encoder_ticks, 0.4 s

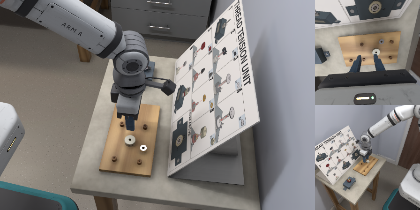R joints -24 21 112 1 47 18, 496 198 73, 0 1 -100, 10 -100 -1, 37. Torso joints 453. Camera 630 -259 718, -10 62 -78, 98 21 5
1772,2291,3319,2056,2577,2254,37,453

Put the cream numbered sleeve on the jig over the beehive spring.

1813,2300,3350,2051,2537,2216,37,453
